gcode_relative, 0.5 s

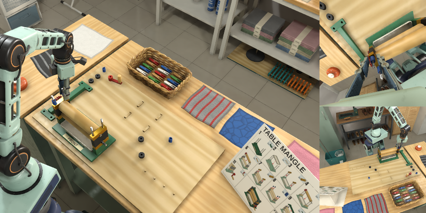R 420 63 190, -15 10 -98, -55 -84 0, 29. Base. Camera -270 -619 1253, 58 20 -79, 37 -93 3

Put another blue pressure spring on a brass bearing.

G91 G1 X-0.6 Y-4.8 Z62.0
